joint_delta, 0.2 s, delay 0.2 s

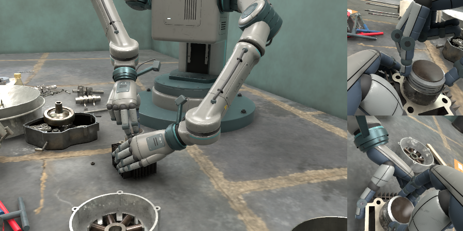R joints 111 6 36 94 41 23 -76, 553 53 112, -5 14 -99, 93 36 0, 41, tips 17 18 122, 24 75 123, 6 75 123, -8 29 65, -17 31 56. L joints 77 25 48 50 32 -60 -44, 567 62 56, -47 -60 -65, -79 62 0, 93, tips 17 13 121, 21 -103 119, 4 -98 124, -12 -98 120, -28 -103 97. Torso joints 114. Camera 1218 459 420, -87 -38 -32, -41 91 2

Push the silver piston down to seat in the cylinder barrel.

R520458470478600458473485t503541484i497477495m500478493r500500499l500500501 L501501499505499505498491t498468502i499529504m502517500r501505501
